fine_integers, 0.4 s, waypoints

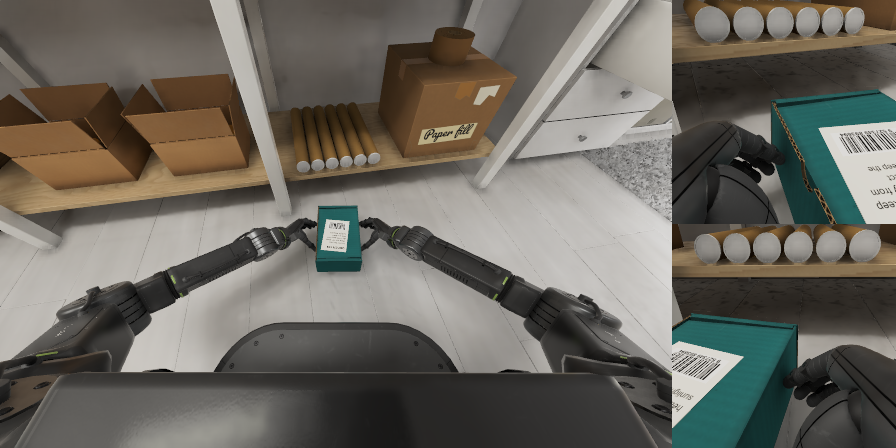R 518 -84 97, 2 67 -75, 100 -3 0, 81, tips 12 -7 103, 18 87 105, 3 86 105, -10 86 102, -23 84 88. L 517 71 96, 4 -66 -75, -100 -6 0, 81, tips 12 8 104, 18 -86 105, 3 -86 105, -11 -86 102, -23 -85 87. Base. Head 0 54. Camera 125 0 715, 58 0 -82, 0 -100 0
51761,-8407,9729,-18325,-17696,-6982,8060,1178,-733,10347,1762,8655,10493,296,8567,10517,-1029,8632,10239,-2313,8383,8798,51692,7133,9638,18580,-17467,7051,8060,1166,785,10400,1751,-8596,10509,342,-8556,10523,-1078,-8595,10245,-2326,-8498,8740,0,0,0,16,9499

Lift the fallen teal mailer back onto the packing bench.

51712,-7955,9907,-18266,-17678,-7040,6583,2151,-368,10436,2092,8332,10594,300,8579,10517,-1025,8643,10237,-2299,8504,8699,51644,6709,9801,18534,-17446,7102,6586,2158,472,10504,2050,-8211,10603,346,-8570,10522,-1074,-8609,10242,-2329,-8436,8790,-4435,1,0,21,9499
